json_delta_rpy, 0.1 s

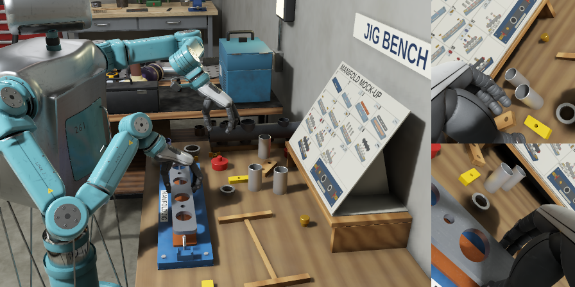R 434 -45 73, 5 -2 -100, 92 39 3, 51, tips 13 12 124, 18 77 125, 2 78 126. L 498 127 185, 1 0 -100, -100 -1 -1, 39, tips 15 -20 124, 21 -74 125, 4 -74 125. Base. Camera 809 -1063 713, -24 87 -43, 97 26 -1

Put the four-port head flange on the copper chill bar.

{"right": {"position": {"x": -0.1, "y": 0.3, "z": -1.6}, "rotation": {"roll": -0.1, "pitch": -0.2, "yaw": 0.0}, "grip": 0.37}, "left": {"grip": 0.41}}
